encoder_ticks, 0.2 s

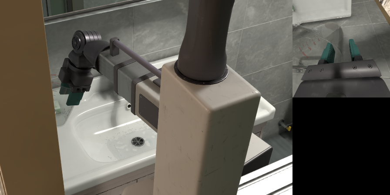R joints -10 61 60 18 -83 -84, 577 146 337, 7 32 -95, -100 -2 -8, 42. Torso joints 827. Camera -415 465 1142, 68 -40 -62, -48 -88 3
1937,61,60,2248,1106,1098,42,827

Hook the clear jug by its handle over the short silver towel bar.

1937,61,60,2248,1106,1098,42,826
